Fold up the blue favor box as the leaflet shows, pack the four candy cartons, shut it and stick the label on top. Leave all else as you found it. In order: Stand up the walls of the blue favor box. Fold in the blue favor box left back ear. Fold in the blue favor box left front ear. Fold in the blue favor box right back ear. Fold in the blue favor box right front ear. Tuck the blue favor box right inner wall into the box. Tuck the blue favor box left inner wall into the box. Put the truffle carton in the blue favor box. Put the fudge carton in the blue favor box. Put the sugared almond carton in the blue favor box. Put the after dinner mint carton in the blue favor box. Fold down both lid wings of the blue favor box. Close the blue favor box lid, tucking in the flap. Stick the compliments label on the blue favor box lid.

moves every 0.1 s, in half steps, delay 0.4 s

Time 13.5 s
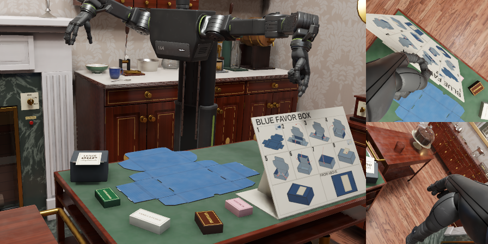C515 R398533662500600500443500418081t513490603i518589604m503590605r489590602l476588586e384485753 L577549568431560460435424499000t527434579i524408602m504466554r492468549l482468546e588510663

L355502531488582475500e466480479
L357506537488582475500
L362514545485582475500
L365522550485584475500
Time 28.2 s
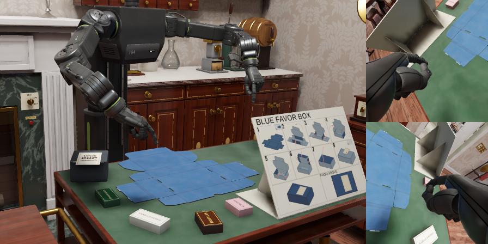C515 R467594534509600501599491512000t528566579i524592602m505534553r492531549l481532546e406544594 L562580655491598516465482592000t527434579i524408602m504466554r492468549l482468546e555527745

L466534486479518495500e440596499
L479528495485510497500e450572502
L490520500490506498500e466546503
Le480526501
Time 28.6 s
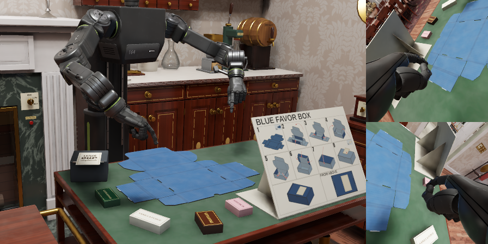C515 R467594535509600501599491512000t528566579i524592602m505534553r492531549l481532546e406544594 L546589643498600502496498600000t527434579i524408602m504466554r492468549l482468546e547551740

L498504503
hold
hold
hold
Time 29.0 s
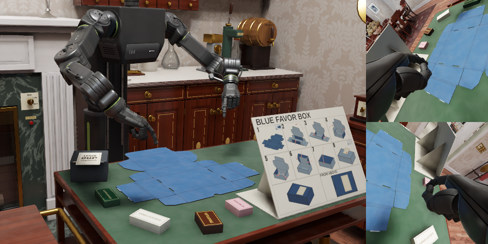C515 R467594535509600501599491512000t528566579i524592602m505534553r492531549l481532546e406544594 L542594640499600493504507600000t527434579i524408602m504466554r492468549l482468546e539563740

hold
hold
L501498506
L503500507
hold
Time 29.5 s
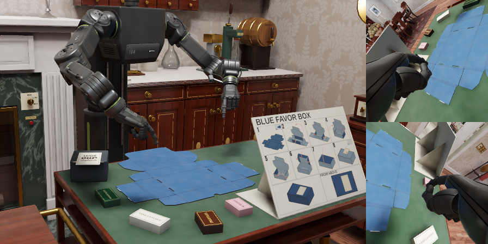C515 R467594535509600501599491512000t528566579i524592602m505534553r492531549l481532546e406544594 L542594640500600491505509600000t527434579i524408602m504466554r492468549l482468546e538565740

hold
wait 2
R499500504 L499502504
R499510504e509516501 L499512504e501512498
R499526504e509532501 L499526504e501528498
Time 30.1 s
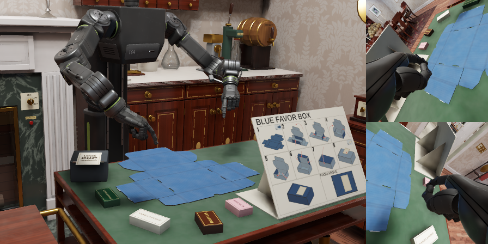C515 R467594535509600501599491512000t528566579i524592602m505534553r492531549l481532546e406544594 L542594641500600491505509600000t527434579i524408602m504466554r492468549l482468546e538565741

R499544504e510548500 L501544503e501544498
R501560503e512556501 L501560503e499554497
R501564503e512558501 L501566503e498558499
R501560503e510558500 L499562502e498558499
R499556504e507556500 L501558503e499558497
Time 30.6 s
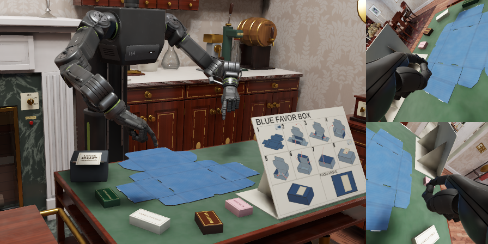C515 R467597535509600501599491511000t528566579i524592602m505534553r492531549l481532546e406546594 L542597641500600491505509600000t527434579i524408602m504466554r492468549l482468546e538566741

R499552504e506554499 L499554502e499556497
R499552504e506554499 L501554503e499556497
R498550503e506554499 L501552503e499554497
R498550503e506552499 L501550503e501554498
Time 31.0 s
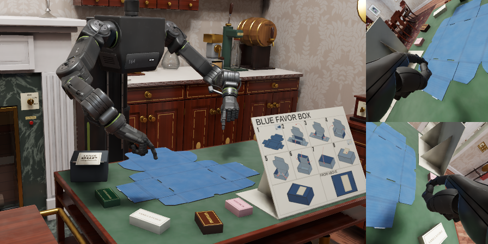C515 R467607534509600501599491512000t528566579i524592602m505534553r492531549l481532546e407555594 L542607641500600491505509600000t527434579i524408602m504466554r492468549l482468546e538575741

R499550504e506552499 L498552503e501554498
R499552504e506552499 L498552503e501554498
R501548503e506552499 L498550503e501554498
R501538503e501550498 L501540503e505550496
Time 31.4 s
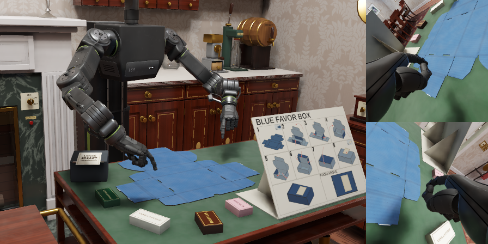C515 R467616535509600501599491512000t528566579i524592602m505534553r492531549l481532546e407563594 L542616641500600491505509600000t527434579i524408602m504466554r492468549l482468546e537584741

R501522503 L501524503e505534496
R499510504
hold
hold
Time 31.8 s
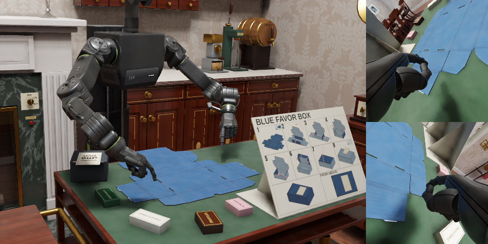C515 R467624535509600501599491512000t528566579i524592602m505534553r492531549l481532546e407572594 L542624641500600491505509600000t527434579i524408602m504466554r492468549l482468546e538592741

hold
hold
R499520502 L499524502
R499544502500498500500 L499546502
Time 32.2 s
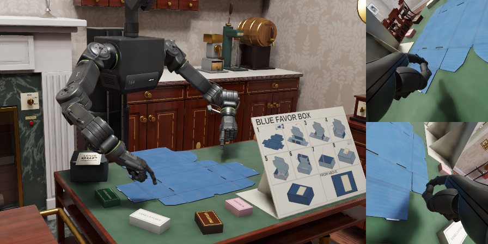C515 R467626535509600501599491512000t528566579i524592602m505534553r492531549l481532546e406576594 L542626641500600491505509600000t527434579i524408602m504466554r492468549l482468546e538596741

R499564502 L499566502
R501570503 L500574500
R499562504 L500564500
R499546504 L499550502
R499526504497500501500
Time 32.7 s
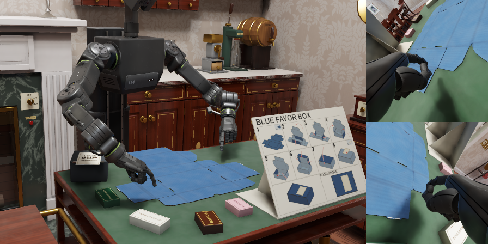C515 R467629534509600501599491512000t528566579i524592602m505534553r492531549l481532546e408577594 L542628641500600491505509600000t527434579i524408602m504466554r492468549l482468546e537597741

L499514504
R499504504
hold
hold
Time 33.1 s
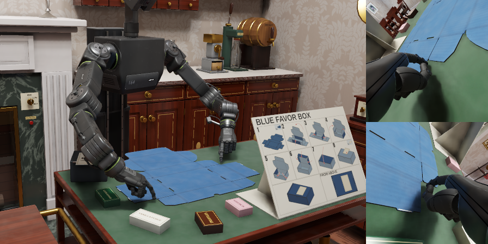C515 R467639534509600502599491512000t528566579i524592602m505534553r492531549l481532546e415579595 L542639640499600492505509600000t527434579i524408602m504466554r492468549l482468546e535600741

Ri500499501
R499500504 L500502500i500502501
R500500510i500498501 L497502493
R503498517 L497500491i499503501
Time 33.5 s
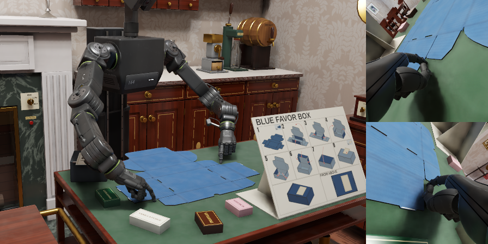C515 R466640534509600501599491512000t528566579i524593601m505534553r492531549l481532546e416579595 L542640641500600491505509599000t527434579i524406601m504466554r492468549l482468546e534601741

R520498514 L493500507
R536498511502504501500 L493500531503504499500
R548500521 L493502559500508500500i500501501
R551500538499504502500 L496502575500512500500
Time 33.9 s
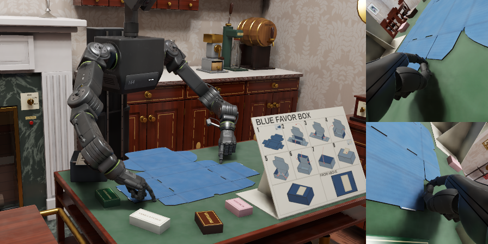C515 R467640535509600501599491512000t528566579i524593602m505534553r492531549l481532546e416579595 L542640640499600490505510599000t527434579i524407602m504466554r492468549l482468546e534601741

R545500558 L498502584500512500500
R540500569499498502500 L497500585502512501500i501503501
R532500576500496500500 L500500585503512499500i501504501
R531500578500494500500e454514510 L501500586503512499500
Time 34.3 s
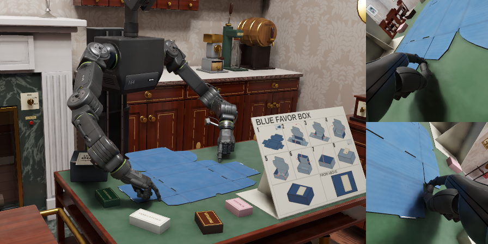C515 R472640537509600501599491511000t528566579i524592602m505534553r492531549l481532546e415580596 L541640644499600490507510599000t527434579i524406601m504466554r492468549l482468546e534601744

R527500580500494500500i502499500 L501502586502512501500i500504501
R525500580500492500500 L501502586502512501500
R523500582503492499500i502500500 L501502586502512501500
R521502582503492499500 L503502587502512501500
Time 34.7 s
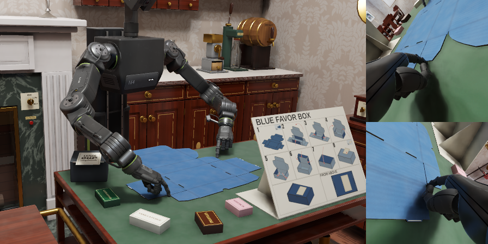C515 R478640546509600500599491511000t528566579i523592602m505534553r492531549l481532546e408585598 L541640657499600490513510599000t527434579i525407602m504466554r492468549l482468546e535598756

R521502582503492499500 L501502586502512501500i499504502
R519500581500492500500 L500502588502512501500
R517500580500492500500 L501500586503512499500
R517500580500492500500 L501502586503512499500
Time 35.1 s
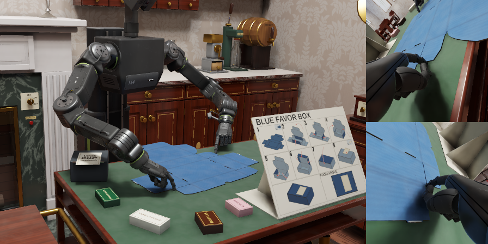C515 R482640558509600501599491515000t528566579i524592602m505534553r492531549l481532546e401586599 L541640670498600490519510598000t527434579i525407601m504466554r492468549l482468546e536594768

R517500580502492501500 L501502586503514499500
R518500579502492501500 L501502586503514499500
R516500575502492501500 L502502582503512499500
R513500565500492500500 L503502573502510501500i501504502
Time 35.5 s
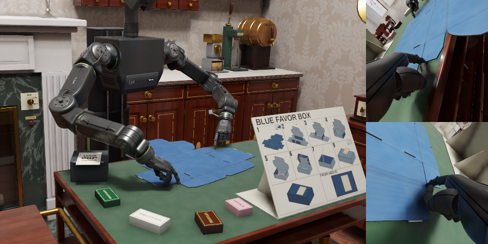C515 R485640570509600501598491518000t528566579i525592602m505534553r492531549l481532546e397588601 L542640683498600490525510596000t527434579i524407602m504466554r492468549l482468546e535587779

R509500547 L501502552
R503498527 L501498530i500502500
R502484508 L499480516i500498499
R499466497i500499500 L496464512501502498500
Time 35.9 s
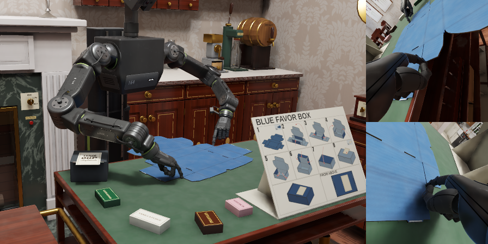C515 R488640582509600502597491522000t528566579i525592602m505534553r492531549l481532546e395589602 L542640696497600491532509594000t527434579i524407602m504466554r492468549l482468546e534579788

R500450493 L496450509i500497499
R499446494i499500500 L496448509500502500500
R499458497i499501500 L498460506
hold
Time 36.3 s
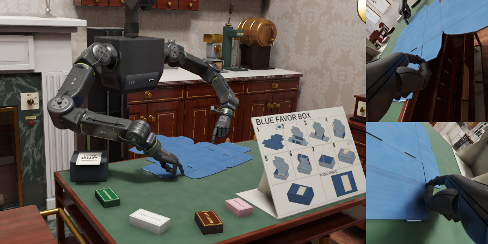C515 R489639586509600502597491524000t528566579i525592602m505534553r492531549l481532546e394589602 L542639701497600491534509594000t527434579i524409603m504466554r492468549l482468546e534574792

hold
hold
L497498501
R497500501500502500500
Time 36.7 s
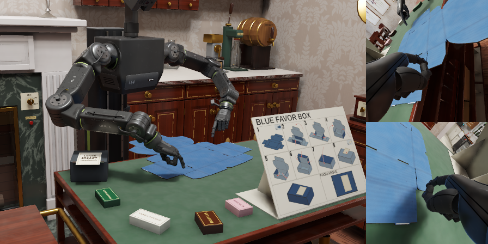C515 R490632585509600502597491524000t528566579i524592602m505534553r492531549l481532546e394586601 L542632702497600492534509593000t527434579i524407602m504466554r492468549l482468546e534568794

hold
hold
hold
hold
hold
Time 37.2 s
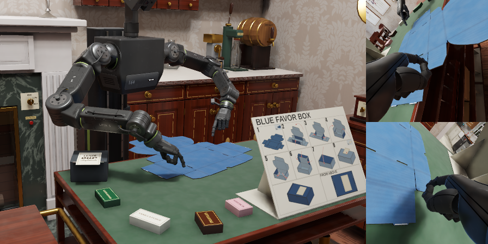C515 R490631585508600502597491524000t528566579i524592602m505534553r492531549l481532546e394586600 L542632702497600491534509593000t527434579i524407602m504466554r492468549l482468546e534568794

R500498500
R498498499 L498500499
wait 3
R479500517500494500500 L518498481500494500500
R459500535500488500500 L540498460500488500500
R434500556500480500500 L566498436500480500500
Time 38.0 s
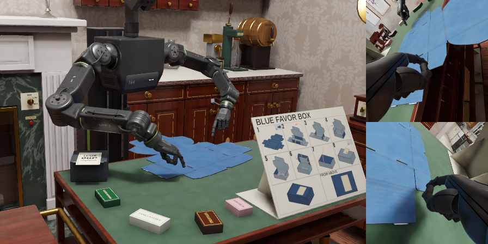C515 R490631585508600502597491523000t528566579i524592602m505534553r492531549l481532546e394586600 L542632702497600491534509593000t527434579i524407602m504466554r492468549l482468546e534568794

R417500571500476500500 L582498421501474498500
R405500580500472500500e415444507 L592498410501470498500
R400500584502470501500 L595498405499470497500
R399500586502470501500 L596498404499468497500
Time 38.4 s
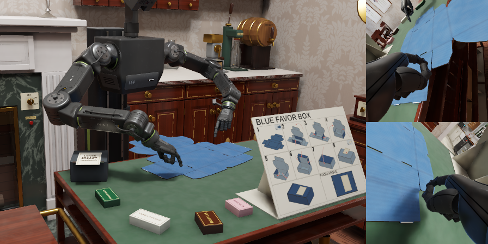C515 R486631588508600502596491527000t528566579i524592602m505534553r492531549l481532546e392585601 L545632698497600491531509595000t527434579i524407602m504466554r492468549l482468546e535571793

R404506582502472501500 L594502407499470497500
R424524564503478499500 L576522426499476497500
R449544545503484499500 L551540448499482497500
R473550525 L528550471
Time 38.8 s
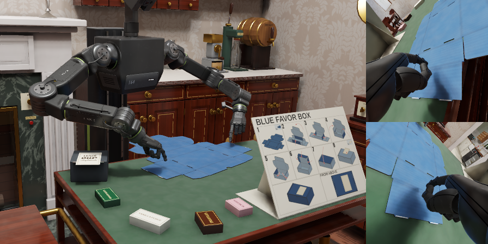C515 R472631600508600502591492540000t528566579i524592602m505534553r492531549l481532546e379578602 L560632685498600492517509598000t527434579i524407602m504466554r492468549l482468546e538581781

R489544512502496501500 L512546486
R502528504 L497532498
R513514499500502500500 L486516503498502499500
R520504485500506500500
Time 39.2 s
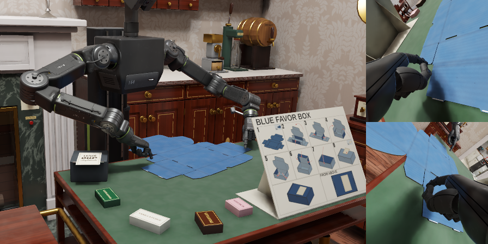C515 R461636609508600504586491550000t528566579i524592602m505534553r492531549l481532546e370569603 L571635673499600492504508600000t527434579i524407602m504466554r492468549l482468546e541588766

R523502474500508500500 L491504506
R510502482 L489502516500504500500
R493502503499500502500 L482502529502508501500
R486500513 L482500529
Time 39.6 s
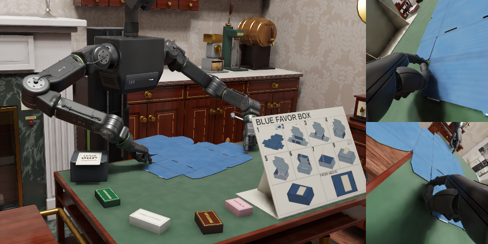C515 R461640610508600505586491551000t528566579i524593602m505534553r492531549l481532546e371572604 L571640672500600491503509600000t527434579i524406602m504466554r492468549l482468546e540590764

R486498513i499498501 L488498521i501503501
R490482508500498500500i500497501 L498482510
R491466503500498500500 L505466503501500498500i501504501
R492452502 L506450502i501504501
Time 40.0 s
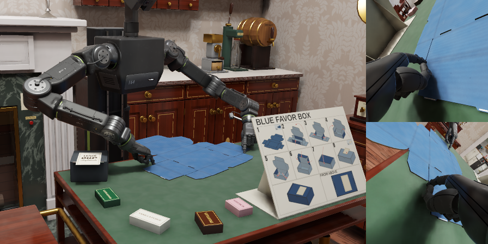C515 R463640608508600505587491549000t528566579i524594601m505534553r492531549l481532546e372574604 L569640674499600490506510599000t527434579i524405601m504466554r492468549l482468546e539590766

R492446502i501500500 L506446502i500501500
R493458503 L503458502i500499500
R496476502 L502476501
hold
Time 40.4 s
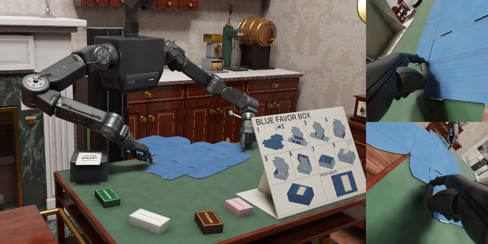C515 R461638609508600504586491550000t528566579i524592602m505534553r492531549l481532546e371572604 L569638676499600491507509599000t527434579i525408602m504466554r492468549l482468546e539589768

hold
hold
hold
Lt500502502i499500500m500500501
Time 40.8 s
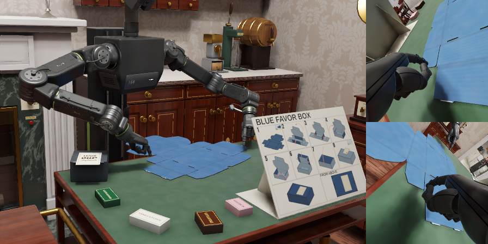C515 R460632609507600504586491550000t528566579i524592602m505534553r492531549l481532546e369566603 L569632676500600491507509599000t527434579i525408602m504466554r492468549l482468546e541586769

Lt499514514i498501501m500501511
Lt495536525i497502502m500492534r500500502l500500501
Lt491557523i496503502m500465547r500499504l500500502
Lt488562511m501446538l501500502
Lt489543501m501452518r500499504l501499503
Lt493523497r500499503l500499503
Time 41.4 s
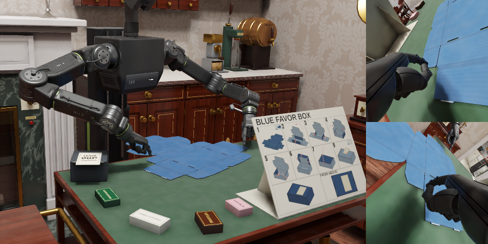C515 R461631609508600504586491550000t528566579i524592602m505534553r492531549l481532546e369566603 L569632676500600491507509599000t527437583i524408602m504467556r492468549l482468546e541586769

Lt497509497m500490499r500500501l500499502
Lr500499501
hold
R509498501500498500500 L484494509494500501500t500491501i500509501m500506500
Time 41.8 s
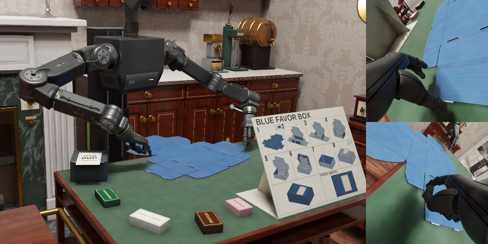C515 R461631609508600504586491550000t528566579i524592602m505534553r492531549l481532546e369566603 L569632676500600491507509599074t516501606i520411604m505420606r492467553l482468548e541586769

R526500498 L460486523486504503500t500485501i500514501m500512500e490484546
R546500498500496500500 L427476542476508503500t500484501i500514500m500513500
R558500497498496499500 L400466557468512504500t500487500i500512500m500512500
R567502498498494499500 L380460568461514507500t500493500i500505500m500511500
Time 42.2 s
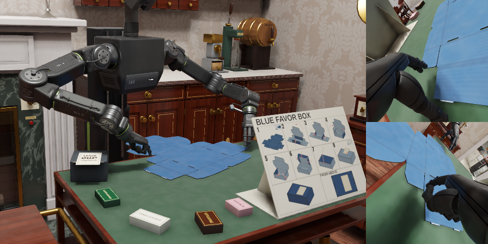C515 R461631609508600504586491550000t528566579i524592602m505534553r492531549l481532546e369566603 L569632676500600491507509599081t513510603i520411604m505410605r492466555l482467550e541586769

R574502495498494499500 L369458572458516508500t500495500i500505500m500505500
R579502494500494500500 L368462571455514515500t500498500i500503500m500505500
R581502495500494500500 L377470568454512524500t500494500m500501500
R581502495500494500500 L393484562453506536500t500499500
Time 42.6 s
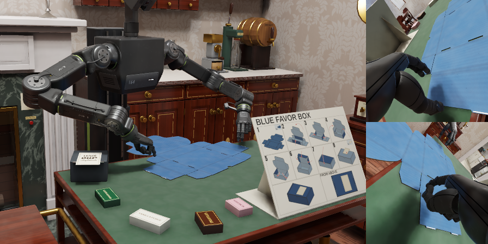C515 R466632608507600505585491551000t528566579i525592602m505534553r492531549l481532546e373573603 L561629681499598482510519598055t513494604i520427605m505424605r492466556l482467550e538583779

R582502494498494499500 L415496556454500549500t500501500m500501500e392562557
R584502495498494499500 L435506552456496557500e366606539
R584502495498494499500 L450516548457494562500e355626516
R584502495498494499500 L458522544460492565500e356624493
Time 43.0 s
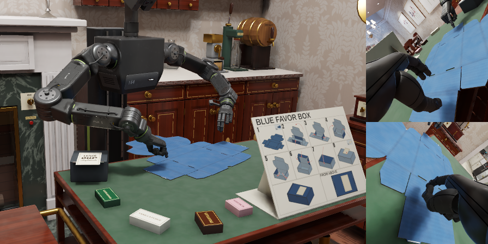C515 R478632607507600505584491554000t528566579i525592602m505534553r492531549l481532546e384583602 L541623691490591460515541590044t513488604i520432605m505431605r492466556l482467550e530571797

R584502495498494499500 L462528537463492567500e365616474
R584502495498494499500 L464530534465492568500e375604459
R584502495498494499500 L466532532465494568500e386590450
R579502494498494499500 L462534530465494568500e403572450
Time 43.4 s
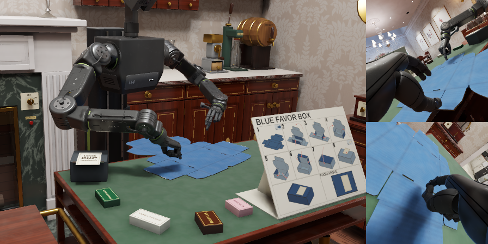C515 R491633606507600506582491557000t528566579i525592602m505534553r492531549l481532546e398590602 L528622698468573440500563577044t513489604i520432605m505432605r492466556l482467550e513583804

R574502495498494499500 L462542527465494568500
R568502496 L464552521469494559500
R564500496498496499500 L470562508478496543500
R551500497 L477560498
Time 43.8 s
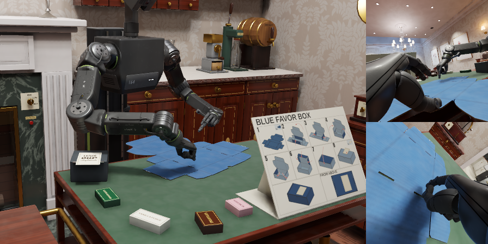C515 R505634605507600506580491560000t528566579i525592602m505534553r492531549l481532546e413592603 L522626704449545427472572563044t513489604i520432605m505432605r492466556l482467550e493600800

R533498498 L486542495495500511500
R514498500500498500500
hold
hold
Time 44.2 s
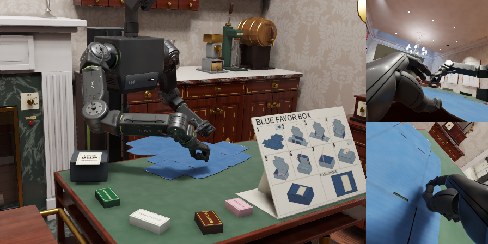C515 R516634604507600506578491562000t528566579i525592602m505534553r492531549l481532546e426592604 L517632707442514420447568550044t513489604i520432605m505432605r492466556l482467550e481608793

hold
hold
R499510502 L487502486
R499520502 L476502471
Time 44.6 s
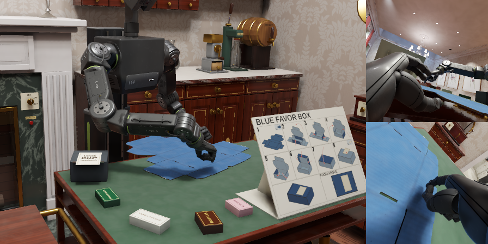C515 R520634604507600506577491563000t528566579i525592602m505534553r492531549l481532546e431591605 L515637706441509419443567548044t513489604i520432605m505432605r492466556l482467550e480611789

R499528502 L465504456e487512484
R499530502 L462504449e486512481
R499528502 L462506449e488512479
R500526500 L464500453
R498518499 L475476466
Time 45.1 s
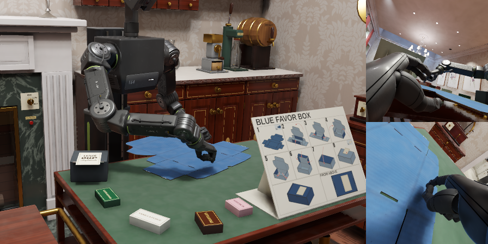C515 R521635604507600506577491563000t528566579i525592602m505534553r492531549l481532546e431592606 L514638705441509420444567549044t513489604i520432605m505432605r492466556l482467550e480611788

L488444479e480494508
Ri499499501 L502408487e478486521
Ri499497501 L511380488e487482530
L519364484t500499500e504480532
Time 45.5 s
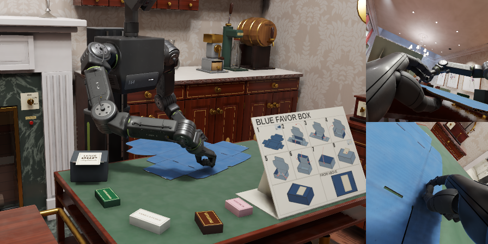C515 R521640604507600506577491563000t528566579i525593602m505534553r492531549l481532546e432593607 L508638697441509420444567548044t513489604i520432605m505432605r492466556l482467550e477613785

Ri498496501 L526358479e526480530
Ri498496502 L535360471t500498500e546486522
L542364464t501497500e565490511
L552370456e575502491
